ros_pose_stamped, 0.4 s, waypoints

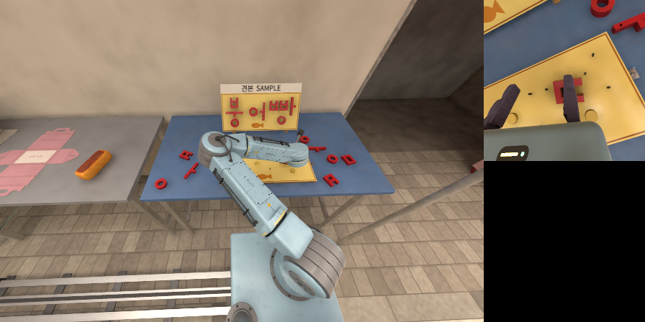R 561 -96 906, 74 -19 -65, -25 -97 0, 72. Camera 15 181 1515, 62 -3 -78, -6 -100 0
pose: {position: {x: 0.5606, y: -0.0960, z: 0.9058}, orientation: {x: 0.900, y: -0.114, z: 0.418, w: 0.053}}
gripper: {position: 0.0720}

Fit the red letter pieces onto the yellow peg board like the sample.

pose: {position: {x: 0.5484, y: -0.1180, z: 0.8990}, orientation: {x: 0.872, y: -0.124, z: 0.468, w: 0.067}}
